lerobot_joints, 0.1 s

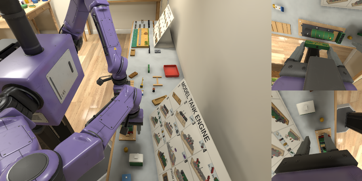R joints 108 42 67 119 -58 -88 7, 417 -122 112, 0 0 -100, -100 -2 0, 48. L joints 152 -1 40 122 -16 -45 73, 354 30 143, 0 -1 -100, 2 -100 1, 79. Torso joints 735. Base. Camera 479 -485 701, -8 72 -69, 100 7 -3
{"right_j1.pos": 107.8, "right_j2.pos": 42.2, "right_j3.pos": 66.5, "right_j4.pos": 118.8, "right_j5.pos": -57.6, "right_j6.pos": -88.2, "right_j7.pos": 7.4, "right_grip.pos": 51, "left_j1.pos": 152.1, "left_j2.pos": -0.8, "left_j3.pos": 40.5, "left_j4.pos": 122.0, "left_j5.pos": -16.1, "left_j6.pos": -44.9, "left_j7.pos": 72.7, "left_grip.pos": 84, "t1.pos": 734.7, "forward.pos": 0.0, "left.pos": 0.0, "turn_left.pos": 0.0}

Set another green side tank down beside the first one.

{"right_j1.pos": 108.5, "right_j2.pos": 32.5, "right_j3.pos": 68.9, "right_j4.pos": 116.6, "right_j5.pos": -54.7, "right_j6.pos": -87.4, "right_j7.pos": 13.8, "right_grip.pos": 51, "left_j1.pos": 154.5, "left_j2.pos": 7.7, "left_j3.pos": 33.3, "left_j4.pos": 126.7, "left_j5.pos": -19.6, "left_j6.pos": -46.1, "left_j7.pos": 67.2, "left_grip.pos": 73, "t1.pos": 735.2, "forward.pos": 0.2, "left.pos": 0.0, "turn_left.pos": 0.0}
